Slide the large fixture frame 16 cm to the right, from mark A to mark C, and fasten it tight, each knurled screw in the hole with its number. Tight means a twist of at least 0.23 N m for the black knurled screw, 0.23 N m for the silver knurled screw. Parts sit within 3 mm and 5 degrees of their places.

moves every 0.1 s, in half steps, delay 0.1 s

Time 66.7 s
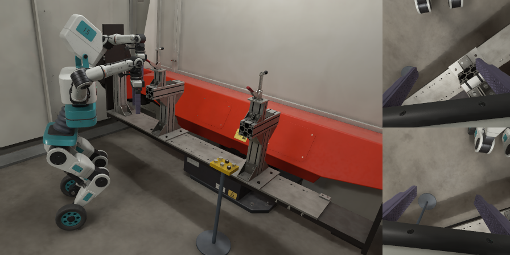C524 R433652634500600500469500595128e375600589 L421635738500600500468500595128e356582773

hold
B496500503
B487500513
B474499525
R497498501 B461499536
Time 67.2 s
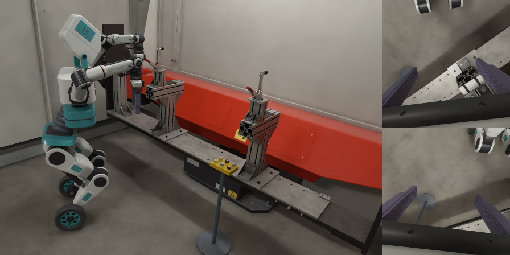C524 R431652636500600500466500594128e375600589 L416635739500600500466500594128e353582773

L496498501 B451498545
B444498552
B440497555
R500500500 B440497556
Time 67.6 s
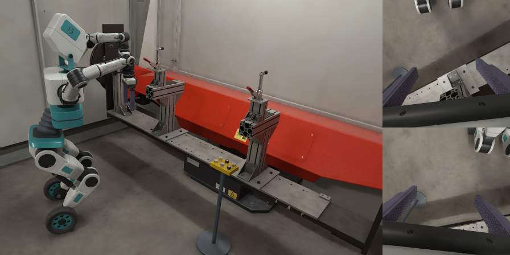C524 R418652645500600500453500588128e370600590 L388635745500600500453500588128e323582770

R500500500 B442497555
B447497550
B455498542
B465499533
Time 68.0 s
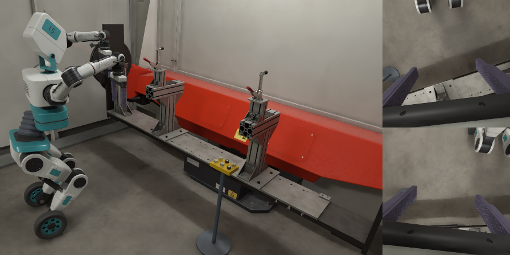C524 R402652653500600500439500579128e364600591 L356634746500600500439500579128e287582760

B477499522
B490499510
R503502499 L504502499
R503502499
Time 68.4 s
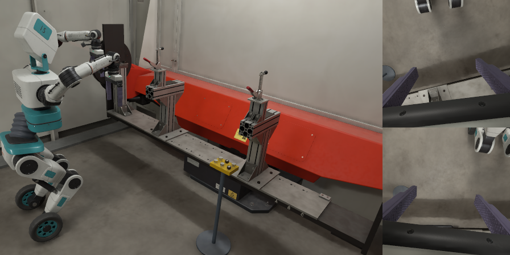C524 R397652654500600500435500576128e362600590 L346634745501600500435500576128e273582754

hold
hold
hold
hold
R512520510508494496500 L504506522497506495500
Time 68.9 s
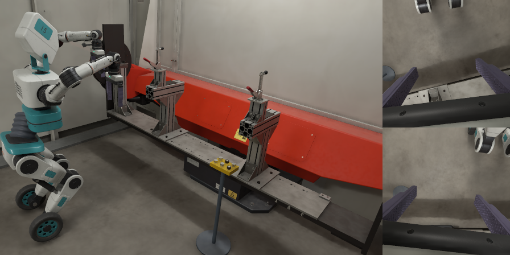C524 R398652654500600500435500576128e362600590 L347635745500600500435500576128e274582754

R525542520517486493500 L510516549493514489500
R535564536526478489500 L512530575488520486500
R539576550533474483500 L516540591486524479500
R534574561536472480500 L515550595485520474500e455540584
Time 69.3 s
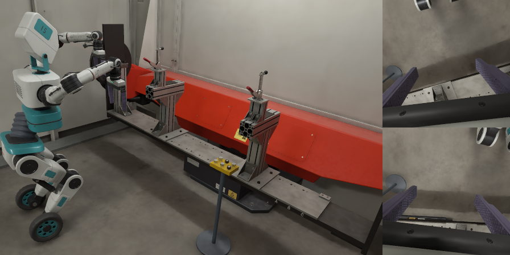C524 R402661659504599512428495569128e364609586 L348638755507600494442509581128e270585763

R527562567538472478500 L514560590484512472500e450552587
R522550570539474476500 L517568581480500469500e444570592
R515538572537476474500 L520572571477488468500
R510526574536478471500 L523568555472476468500
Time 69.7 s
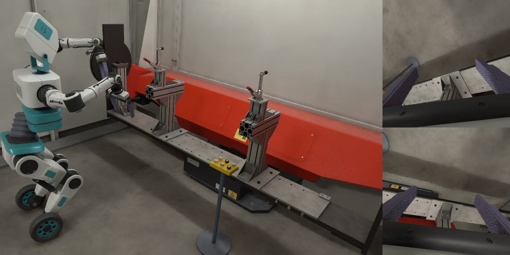C524 R409675673514590541414490550128e368631579 L352651775527594480455531583128e259597783

R507516573535480469500 L524562539467466471500
R503508570535480469500 L523554528464458474500
R502500568533482466500 L523548520461454477500
R501492563532486464500 L521540513458452481500e453542523
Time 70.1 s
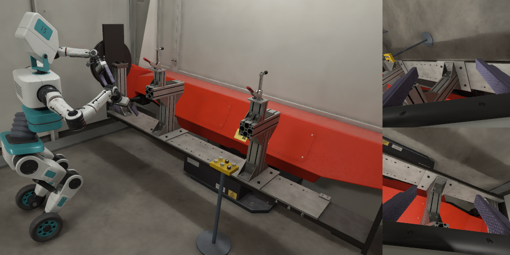C524 R410679689523571567405500533128e367653578 L357666785554578469447560560128e246612795

R500486561532488464500 L519536512455450482500e457536516
R499480556529488459500 L517530512453450483500
R496480553526490456500 L513528512450450487500
R493478550525492453500 L509524511447450488500
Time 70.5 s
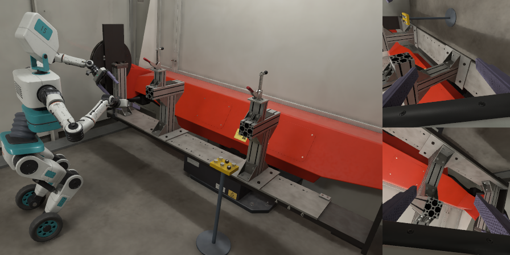C524 R410677703532544584406522525128e364669579 L361674787575558470443581513128e237622799

R492478548522492448500 L505524510447450488500
R488486546515492444500 L501526511445450487500
R482494545508492442500 L496526511443450487500
R478502545502492440500 L491526508443452487500
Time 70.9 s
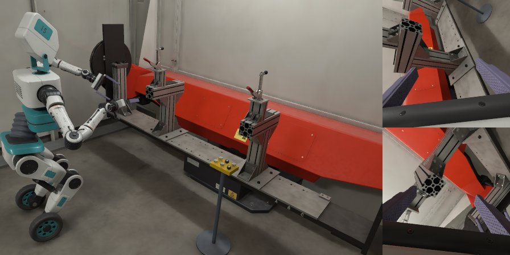C524 R408672714538516591419553525128e359684585 L362680790590540482456580458128e230630801

R473510546498492439500 L486528504443454487500
R465518552493490435500e497522518 L482530498447458483500e473584500
R458522556488486429500e508516530 L480530492451460483500e476588495
R449522557486482424500e518510529 L476528482455464482500
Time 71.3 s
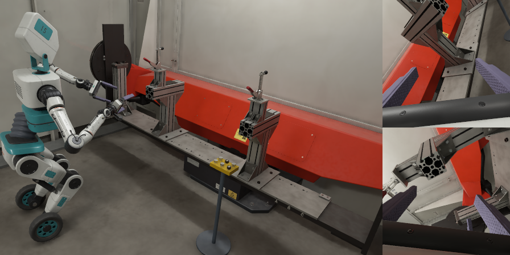C524 R402674725535499594452586519128e357692592 L360686790597526501487554417128e225644802

R444522558486482422500e532496527 L475526471460468479500
R441514555488480423500e540482527 L474520463465472477500
R440508551490478424500 L474514456470476476500
R442500545492478424500 L469506457474478475500
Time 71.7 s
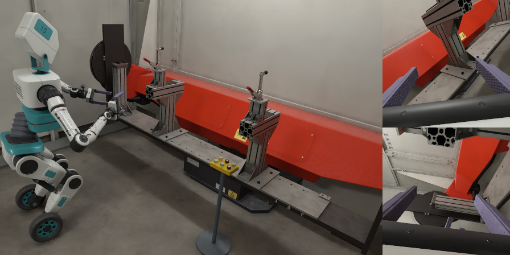C524 R389678738519491598508599507128e363693599 L354692784597514520516525405128e223660800

R443492543494478425500 L466500460478478476500
R444484539498478424500 L471498472483482480500
R443478535502478425500 L478498485488486486500
R445476529504478426500 L488498492494492492500
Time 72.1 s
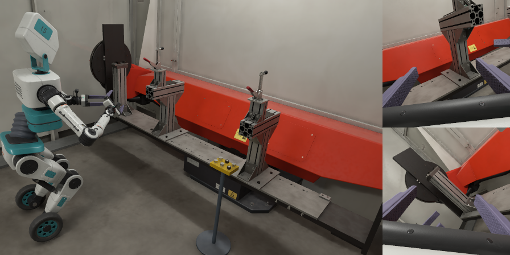C524 R376677748496490599561578510128e373686606 L347693776594502534534504406128e225673796

R446474525506476426500
R449474522506476426500 L500500500
R452474519507478429500 L499500502500500500500
R463482512507482444500
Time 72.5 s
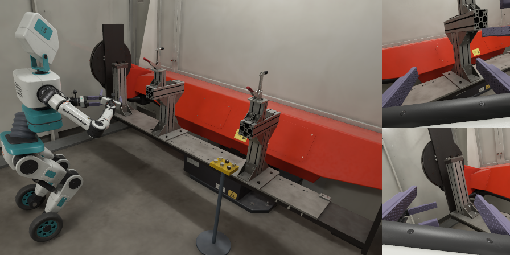C524 R363671754474494596591531527128e381676614 L345693775593500538538500407128e226675795

R475490507506486460500
R489494503503494478500
R496498501500498494500
hold
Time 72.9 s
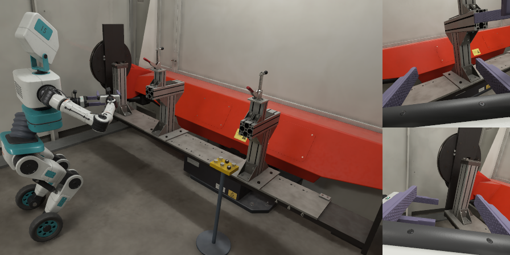C524 R357668756463500593593499537128e385670618 L345692775593500538538500407128e226675795

hold
hold
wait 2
L503500499
hold
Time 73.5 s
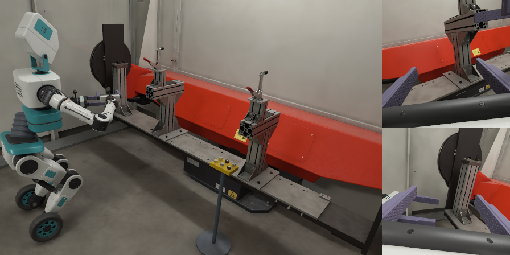C524 R357668756463500593593499537128e385670618 L345692775593500538538500407128e226675795

L500500500
hold
hold
R500502500 L500504500
R500512500e501508498 L500512500e502508501
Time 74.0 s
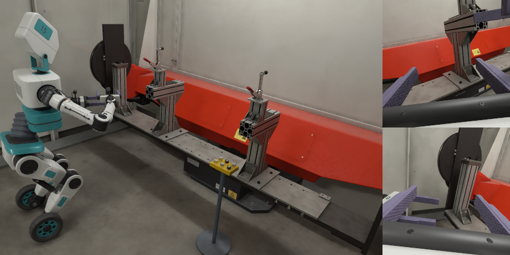C524 R357668756463500593593499537128e385670618 L345693775593500538538500407128e226675795

R500524500e501522498 L500524500e501522503
R502536501e501536498 L500536500e500536500
R502544501e498544499 L500546500e500542500
R500552500e496548499 L500552500e501544498
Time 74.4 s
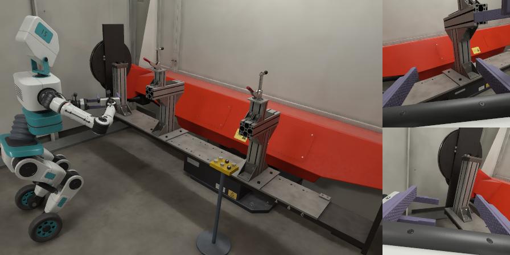C524 R357675756463500593593499537128e385675618 L345699775593500538538500407128e226680795

R500544500e498542499 L500544500e500540500
R500536500e500538500 L500536500e500538500
R500536500e501538498 L500536500e500538500
R500540500e501540498 L500540500e500540500
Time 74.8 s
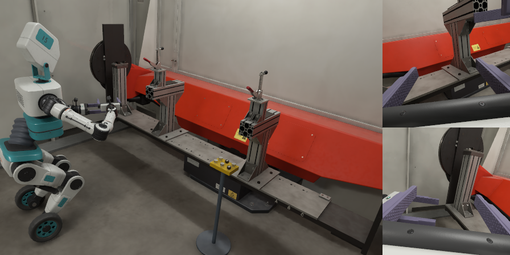C524 R357685756463500593593499537128e385684618 L345709775593500538538500407128e226689795

R500540500e501540498 L500542500e500540500
R500540500e501540498 L500540500e500540500
R500540500e501538498 L500538500e500540500
R500540500e500540500 L500540500e500540500
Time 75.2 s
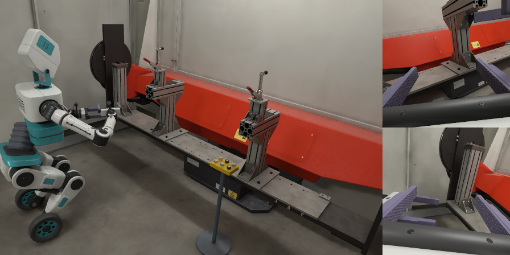C524 R357694756463500593593499537128e385693618 L345718775593500538538500407128e226698795

R500540500e500540500 L500540500e500540500
R500540500e500540500 L500540500e500540500
R500538500e500538500 L500538500e500540500
R500534500e503536499 L500536500e499538502
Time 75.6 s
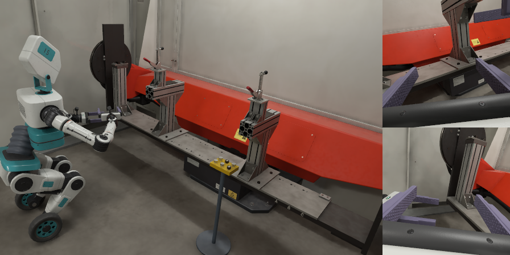C524 R357703756463500593593499537128e385702618 L345727775593500538538500407128e226707795

R500526500e504528499 L500526500e499532504
R500514500 L500512500e499518502
hold
hold
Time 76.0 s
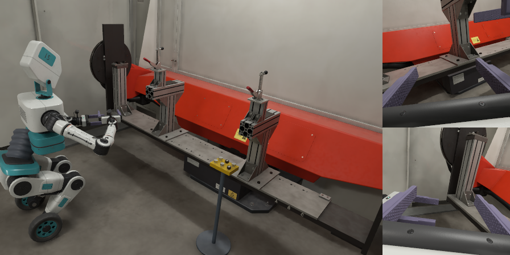C524 R357707756463500593593499537128e385708618 L345731775593500538538500407128e226714795

hold
hold
hold
B503500504
B508500515
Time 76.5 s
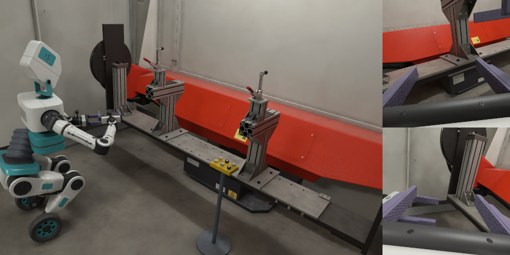C524 R357707756463500593593499537128e385708618 L345732775593500538538500407128e226714795

B514500531
L499502502 B521501545
R499500502 B526501556
L497502501 B530502563
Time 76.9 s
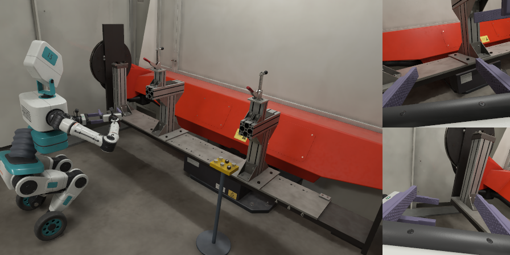C524 R354707767455500589589499545128e394708633 L340731786589500546546500411128e220714795

B531502568
B531502569
R498500499 B530502566
B528502559
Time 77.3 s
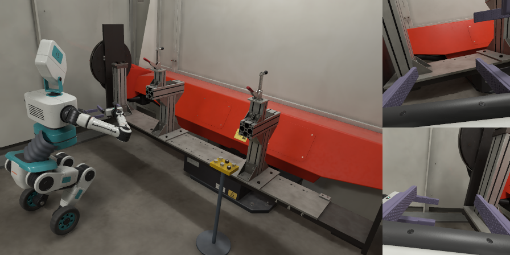C524 R342707794437500578578499563128e408708670 L324732809578500563563500422128e204714793

B523501549
B517500537
R503500499 L502498501 B510500523
B505500509
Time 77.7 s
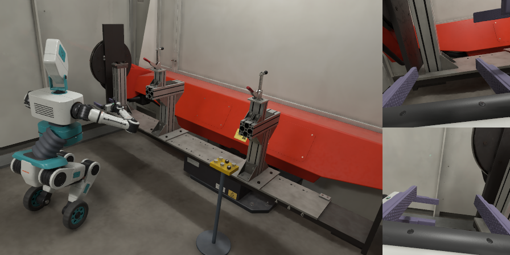C524 R329707812426500567567499574128e414708700 L309732824567500574574500433128e193714790

R503500499 L503500499 B508500500
B520500498
B534500500
B546500501
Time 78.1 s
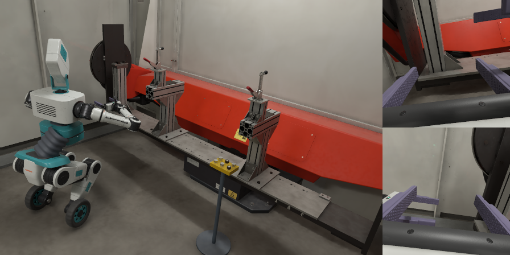C524 R329707817425500566566499575128e416708706 L310732828566500575575500434128e194714793

B554500500
B559500500
R500500500 B560500500
B557500501
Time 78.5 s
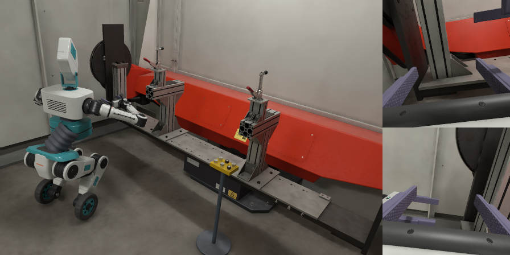C524 R338707838425500566566499575128e425708728 L319732850566500575575500434128e203714814

B551500501
B543500500
B532500500
B519500500
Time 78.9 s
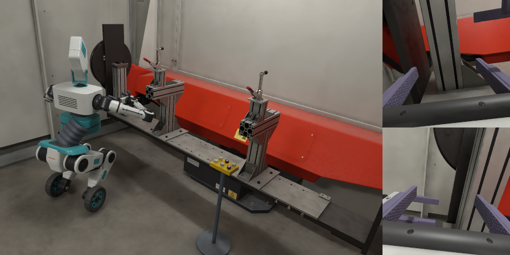C524 R347707860425500566566499575128e434708749 L328732872566500575575500434128e212714836

hold
hold
R514496521501502504500 L516498509 B500500500
R532492546503504511500 L533500521500502500500
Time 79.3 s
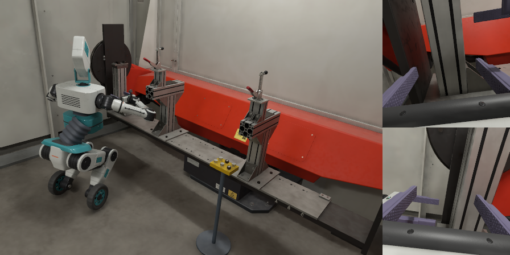C524 R349707864425500566566499575128e436708754 L329732876566500575575500434128e214714840

R544488568503506516500 L535502523
R545484577504506520500 L526500523
R529492563502504515500 L527500527
R509500538498500506500 L531500535
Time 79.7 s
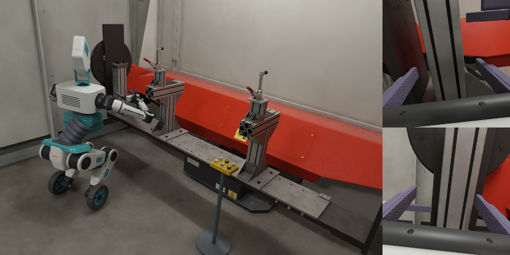C524 R357705878428490568568505573128e430716761 L336732881566500575575500434128e219715843

R498512514496496486500 L534500538
R495526503494494471500 L533500535500498500500
R486518510496498478500 L521498521500490500500
R470508524 L510500509498480499500
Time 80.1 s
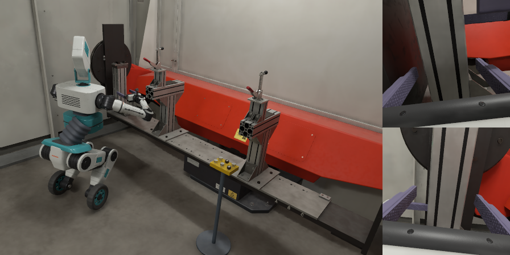C524 R358707883425497566566502575128e430712766 L344732889566499575575500434128e226716846

R460502534500500500500 L505502504500470500500e565528506
R462500534 L506500502500464500500
R470500530500504500500 L505500504500462500500
R477498526500510500500 L503502505500464500500
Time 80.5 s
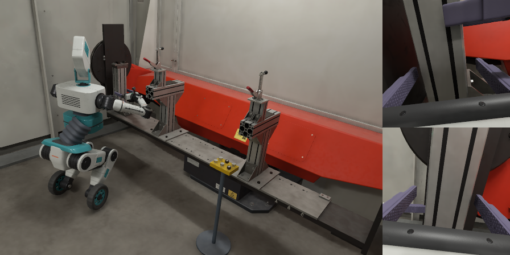C524 R350708890425500566566500575128e426711774 L346732891549499587587500451128e240722847

R478500529500514500500 L503500503500468500500
R472500535500514500500 L506500502500474500500
R473500540500516500500 L504502501498486499500
R477500539500516500500
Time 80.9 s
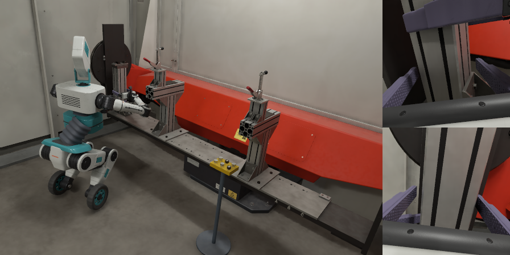C524 R344708897431500572572500569128e423710780 L347732891526499597597500474128e256728845

R483500535500514500500 L498500499500500500500
R489500530500512500500 L500500500
R495500517
hold
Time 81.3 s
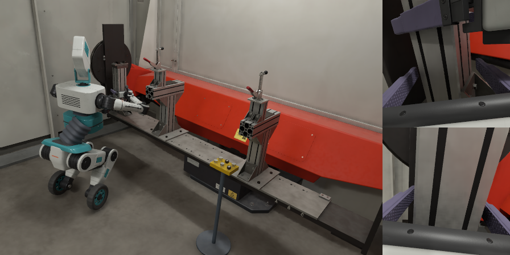C524 R340708905439499579579500561128e419708786 L347732892524500597597500476128e257728844

hold
hold
R509500505498502499500 L507498498500502500500
R518500510498504499500 L514498496500504500500
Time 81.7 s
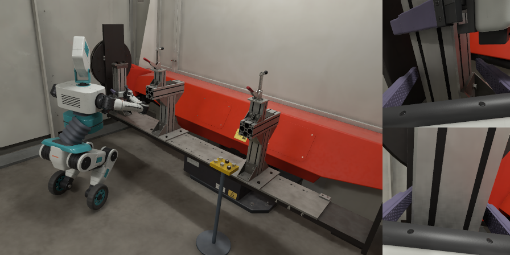C524 R340708905440500580580500560128e418708786 L347732892524500597597500476128e257728844

R520500508500504500500 L516498497499504502500
R520502508499504502500 L516498497501506503500
R520502508
L514496496
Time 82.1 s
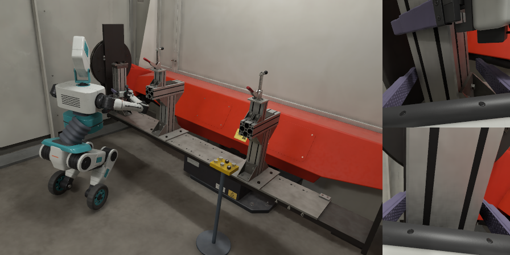C524 R342708906440500580580501560128e418708786 L348732891526500597597501474128e258728844

R522500509500506500500 L516498495
hold
R522502509 L516498495500506500500
R520502508 L514498494
hold
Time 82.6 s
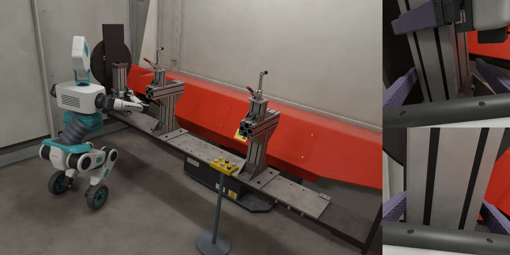C524 R342708906441500581581500559128e419707786 L348732891525500597597500475128e258728844

R522502511
R526502512 L519498493
R536500518499506502500 L526496491500508500500
R548500521499510502500 L533494489502512501500
R557498524499514502500 L538494487502514501500
